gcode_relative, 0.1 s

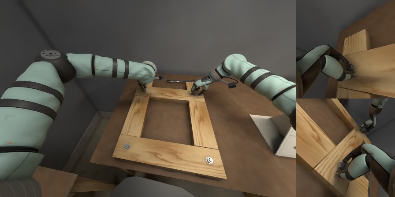R 616 -163 51, 0 1 -100, -7 100 1, 15, tips 13 20 104, 13 58 105, 5 37 62. L 609 148 53, 0 -1 -100, -79 -61 0, 14, tips 13 -20 105, 13 -58 105, 5 -36 62. Base. Camera 173 16 460, 66 16 -74, 19 -98 -4

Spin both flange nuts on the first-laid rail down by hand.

T2 G91 G1 X-0.4 Y0.0 Z0.1 A-0.1 B-0.1 C0.1 S14.4
